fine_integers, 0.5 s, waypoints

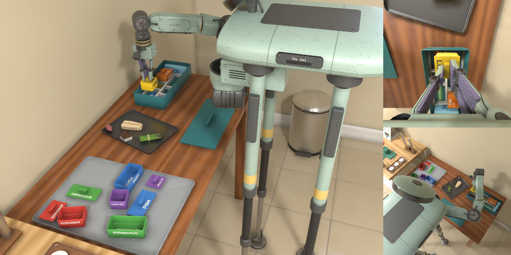R 642 -171 144, -1 0 -100, 100 -1 -1, 11. Base. Camera -110 1132 961, 32 -74 -60, -93 -36 -5
64170,-17148,14387,-22293,-22039,20,1120,0,0,0

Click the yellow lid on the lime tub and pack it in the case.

66618,-28113,13749,-22370,-22091,81,0,-8,14,2
